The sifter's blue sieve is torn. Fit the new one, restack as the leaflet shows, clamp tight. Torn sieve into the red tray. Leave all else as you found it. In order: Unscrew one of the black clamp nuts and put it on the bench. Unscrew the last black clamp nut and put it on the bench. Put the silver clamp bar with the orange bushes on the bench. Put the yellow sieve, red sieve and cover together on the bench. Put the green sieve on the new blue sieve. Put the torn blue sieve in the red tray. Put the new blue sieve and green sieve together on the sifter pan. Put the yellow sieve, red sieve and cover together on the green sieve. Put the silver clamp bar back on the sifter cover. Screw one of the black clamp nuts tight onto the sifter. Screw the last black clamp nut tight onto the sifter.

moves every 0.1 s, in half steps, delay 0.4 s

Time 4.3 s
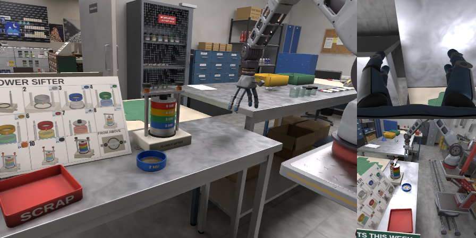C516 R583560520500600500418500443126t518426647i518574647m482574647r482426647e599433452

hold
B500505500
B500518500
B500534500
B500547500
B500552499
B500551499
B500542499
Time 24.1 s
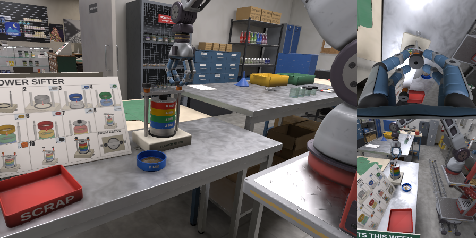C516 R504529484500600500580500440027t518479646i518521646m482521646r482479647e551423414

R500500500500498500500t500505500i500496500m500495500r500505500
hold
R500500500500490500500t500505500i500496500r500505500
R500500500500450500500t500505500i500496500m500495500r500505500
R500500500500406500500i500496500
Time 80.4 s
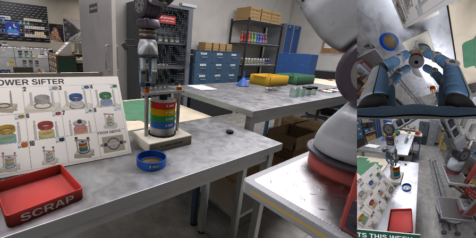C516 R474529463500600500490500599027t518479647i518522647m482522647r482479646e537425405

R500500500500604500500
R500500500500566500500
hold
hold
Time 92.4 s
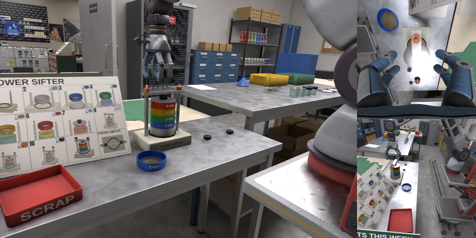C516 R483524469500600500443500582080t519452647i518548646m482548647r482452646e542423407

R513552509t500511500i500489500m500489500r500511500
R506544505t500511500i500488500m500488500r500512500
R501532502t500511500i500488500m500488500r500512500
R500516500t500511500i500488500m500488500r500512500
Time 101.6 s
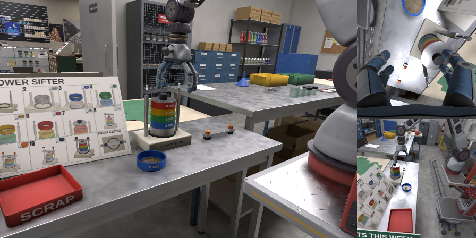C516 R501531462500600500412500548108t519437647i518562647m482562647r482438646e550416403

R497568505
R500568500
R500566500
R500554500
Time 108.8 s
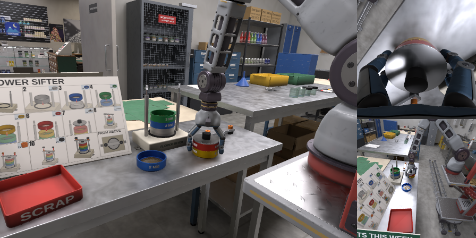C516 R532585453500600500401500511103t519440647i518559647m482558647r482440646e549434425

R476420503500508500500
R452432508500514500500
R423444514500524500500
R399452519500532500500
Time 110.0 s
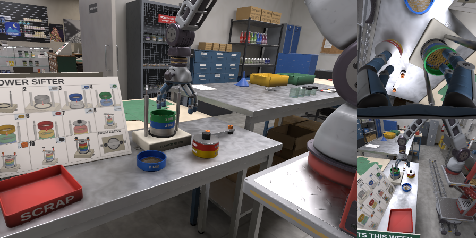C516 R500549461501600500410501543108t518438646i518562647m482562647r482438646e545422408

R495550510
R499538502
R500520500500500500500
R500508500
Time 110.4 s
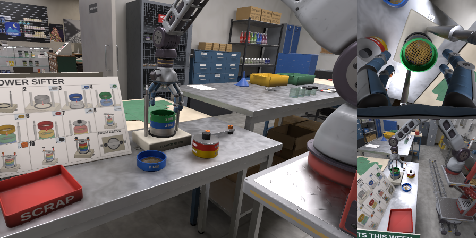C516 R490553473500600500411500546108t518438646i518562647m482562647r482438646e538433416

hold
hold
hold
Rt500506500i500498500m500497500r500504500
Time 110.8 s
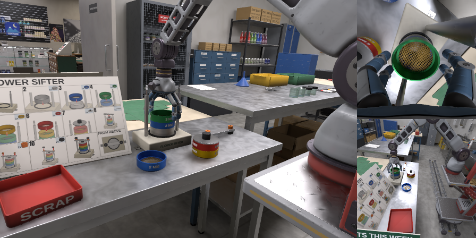C516 R489561474500600500411500546108t518438646i518562647m482562647r482438646e536437419

R499500498t500509500i500494500m500494500r500508500
Rt500511500i500491500m500491500r500510500
Rt500508500i500489500m500489500r500511500
Rt500506500i500490500m500490500r500506500
Rt500493500i500501500m500500499r500501500
Rt500499501i500493501m500492501r500510501
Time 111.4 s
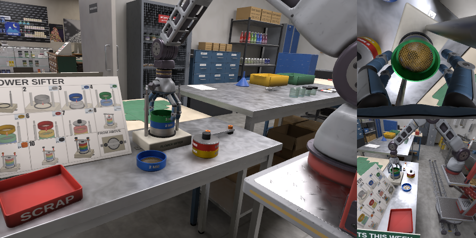C516 R489562474500600500411500546098t518445646i518559647m482558647r482443646e536438419

Rt500507501i500484500m500483500r500520500
Rt500514501i500475499m500475500r500527499
R500498500m500476499
R500488500m500477499
R502478499m500478499
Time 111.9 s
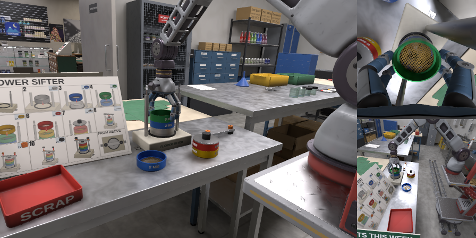C516 R489562474500600500411500546093t518445647i518554647m482553646r482447646e536438419

R503468497i500479499
R506462492
R515466479
R525476464
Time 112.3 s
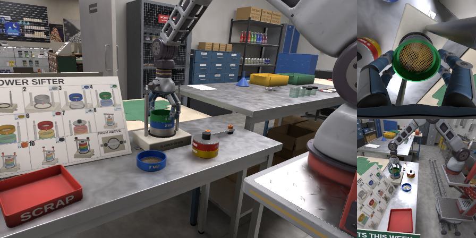C516 R489561474500600500411500546087t518448648i518551647m482551647r482447646e536437419

R535488448
R538496437
R526506440
R510512447
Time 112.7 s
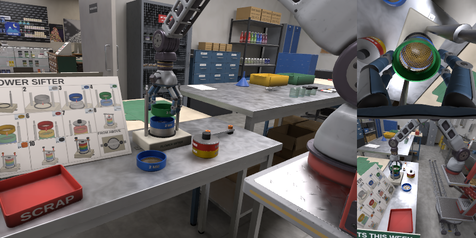C516 R490554472500600500411500546087t518448648i518551647m482551647r482447646e539432416

R491524446
R478532440
R469542428
R464546419
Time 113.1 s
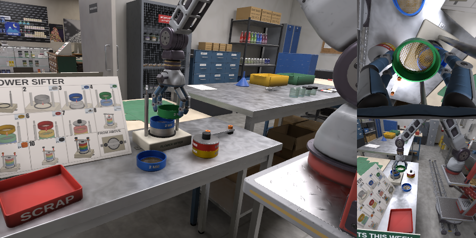C516 R497553460500600500411500546087t518448648i518551647m482551647r482447646e543424409

R463548417
R467548422
R474546441
R482546461
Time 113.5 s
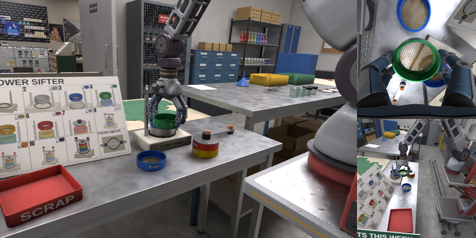C516 R493560447500600500411500546087t518448648i518551647m482551647r482448646e538425405

R492538481
R498526492
R499514498
R498506501
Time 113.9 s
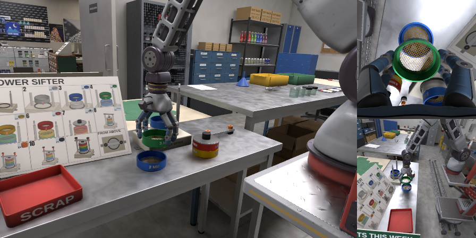C516 R486570431500600500411500546087t518448648i518551647m482551647r482448646e529428400

hold
hold
hold
R499500498
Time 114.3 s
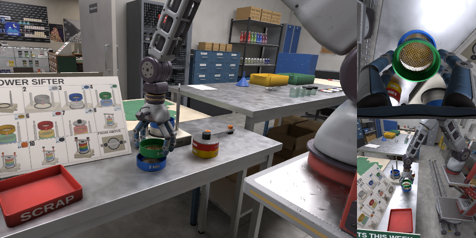C516 R485576428500600500411500546087t518448648i518551647m482551647r482448646e525432400

R496500493
R495500489
R493500490
R493500492
R496502493
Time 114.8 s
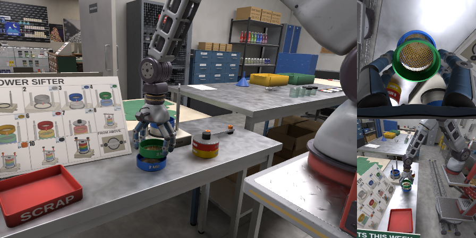C516 R485576428500600500411500546087t518448648i518551647m482551647r482448646e525432400

R498504494
R499508498
R500510500
R501510502
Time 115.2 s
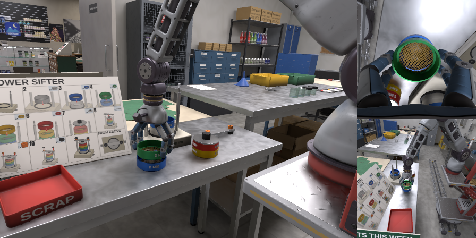C516 R483577426500600500411500546087t518448648i518551647m482551647r482448646e524432399

R498510501
R498510501
R500510500
R500500500
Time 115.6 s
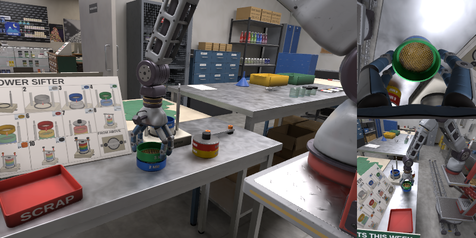C516 R483579426500600500411500546087t518448648i518551647m482551647r482448646e523434399

hold
R500500500
hold
hold
hold
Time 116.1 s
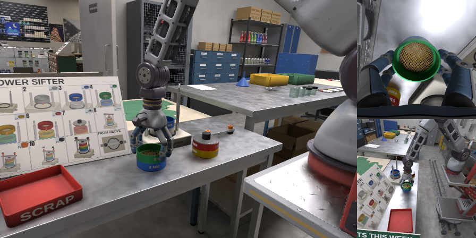C516 R483580426500600500411500546087t518448648i518551647m482551647r482448646e522435400

Rt500510500i500480499m500480499r500525499
R502500499t500504500i500491500m500491500r500511500
Rt500499500i500501500m500500501r500500501
Rm500501500r500499500
Rt500499500
Ri500501500m500501500r500499500
Rt500498500i500502500m500501500r500499500
R500498500t500494500i500506500m500506500r500495500
R500488500t500492500i500509500m500509500r500492500
R500472500t500494499i500507500r500494500
R503450503
R509434508
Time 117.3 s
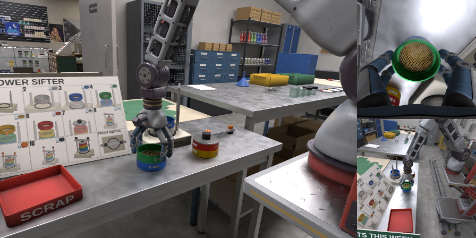C516 R483580426500600500411500546093t518445647i518554647m482554647r482445646e522435400

R523434522
R540444538
R559454558
R567460574
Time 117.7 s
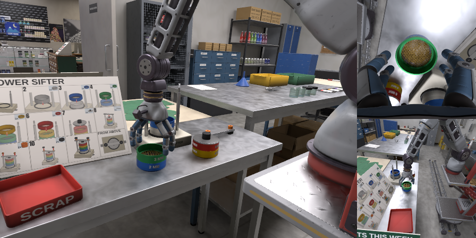C516 R484574426500600500411500546107t518438647i518561647m482562647r482438647e525431398

R560468585
R540476588
R509488589
R485496590
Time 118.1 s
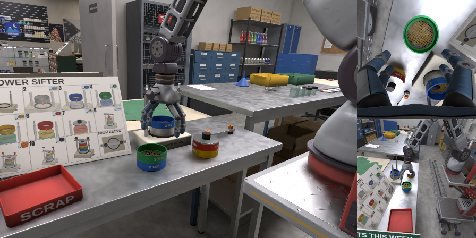C516 R493560436500600500411500546107t518438647i518561647m482562647r482438647e536422399

R465498587
R459500581
R457510567
R463520552
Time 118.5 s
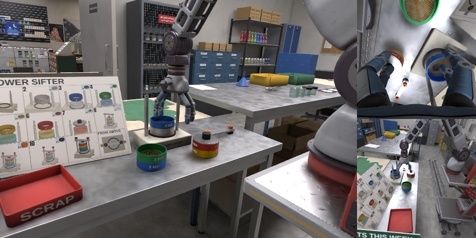C516 R500556454500600499411500546107t518438646i518561647m482562647r482438647e543422406

R475538534
R487550518
R495548506
R500534500
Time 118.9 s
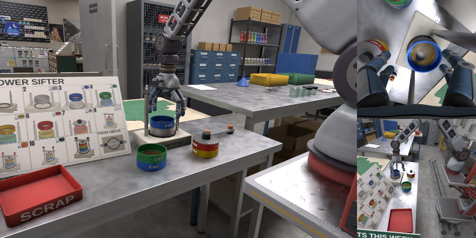C516 R491557470500600499411500546107t518438646i518561647m482562647r482438647e539432415

R500518500
hold
hold
hold
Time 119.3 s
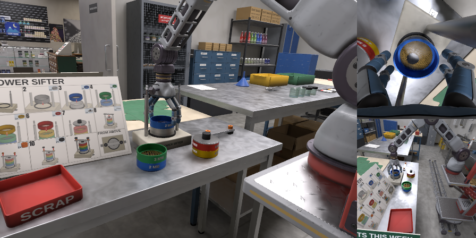C516 R489567474500600500411500546107t518438646i518561647m482562647r482438647e535440420

hold
Rt500506500i500498499m500498499r500504500
R498500501t500510500i500495499m500494499r500507500
Rt500512500i500491500m500491500r500510500
Ri500490500m500490500r500511500
R500500500t500494500i500494500m500494500r500505500
Rt500493500i500499500m500499500r500501500
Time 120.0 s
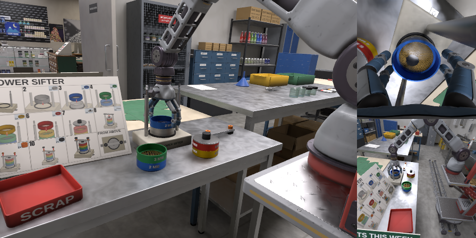C516 R489568474500600500411500546106t518439647i518561647m482562647r482439647e534441421

Rt500501501i500492501m500492501r500510501
Rt500511501i500482500m500482500r500520500
Rt500517501i500475499m500475499r500527499
R500498500t500513500
R500488500
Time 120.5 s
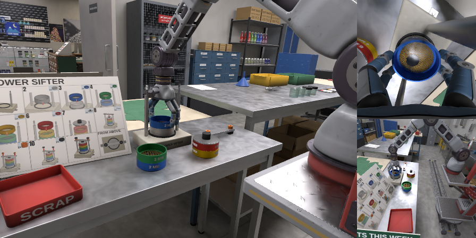C516 R489568474500600500411500546094t519443647i518553646m482553646r482446646e534441421

R500476500
R503466497
R507462490
R517466474
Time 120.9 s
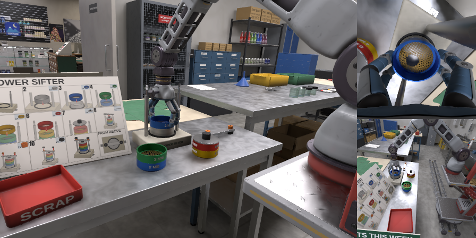C516 R489568474500600500411500546087t519448647i518550647m482550647r482447646e534441421

R529478458
R536490439
R539496426500498500500
R533500413500494500500
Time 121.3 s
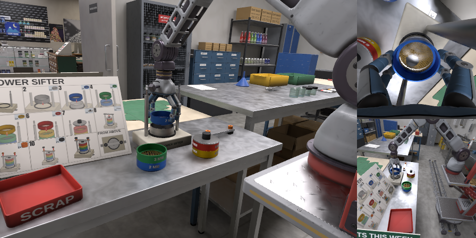C516 R489562473500600500411500546087t519448647i518550647m482550647r482447647e536437419

R524502403500492500500
R508506398499490498500
R489506399498488499500
R466508404498488499500
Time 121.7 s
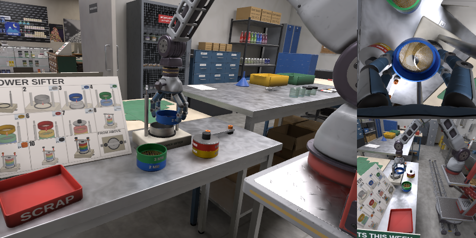C516 R496559461500600500411500546087t519448647i518550647m482550647r482447647e540428412

R445508410500488500500
R430510416500488500500
R421510423498488501500
R415510429498488501500
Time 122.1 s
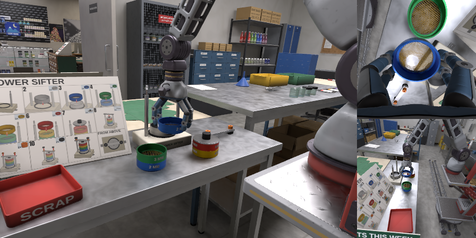C516 R498560440500600500408500539087t519448647i518550647m482550647r482447647e540421402

R411510432498488501500
R410510435500488500500
R411508436500488500500
R409508437499488502500
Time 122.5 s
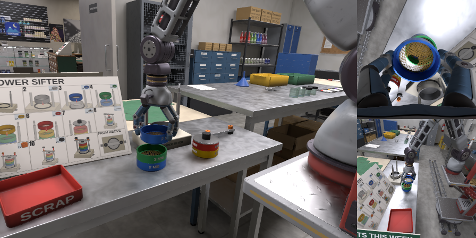C516 R484562422500600500405500531087t519448647i518550647m482550647r482447647e531422392

R409510437499488502500
R411510436500488500500
R410508435500488500500
R411508436499490502500
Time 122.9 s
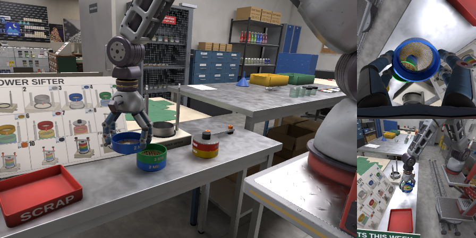C516 R465564408501600500402501522087t519448647i518550647m482550647r482447647e520428384

R409508437499490502500
R411510436500488500500
R413512438500488500500
R427516448501490502500
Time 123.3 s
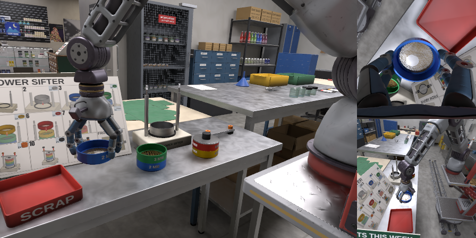C516 R446566394501600500401501513087t519448647i518550647m482550647r482447647e510437376

R445522462499494502500
R468526476499496502500
R485526490
R495516497
